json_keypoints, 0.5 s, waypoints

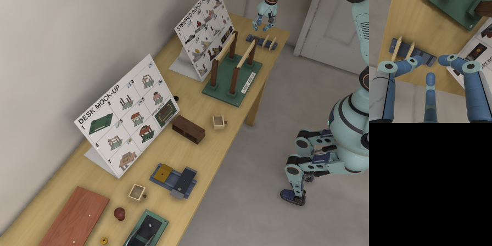R 521 -153 150, 13 -2 -99, 99 -1 13, 32, tips 0 -24 147, 21 12 147, -20 12 147. Base. Camera 224 1213 1167, 28 -53 -80, -88 -47 1
{"arm": {"points": [505.5, -150.3, 269.1, 495.5, -152.5, 146.8, 546.8, -152.8, 153.6], "thumb": [0.0, -23.6, 146.6], "index": [21.2, 11.7, 146.6], "middle": [-20.4, 12.2, 146.8]}, "base": [0.0, 0.0, 0.000]}

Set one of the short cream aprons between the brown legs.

{"arm": {"points": [456.8, -220.7, 188.4, 430.9, -221.1, 68.4, 482.1, -221.0, 68.3], "thumb": [0.0, -24.1, 146.2], "index": [21.1, 12.4, 146.7], "middle": [-19.7, 11.7, 146.3]}, "base": [0.1, 0.1, 0.000]}
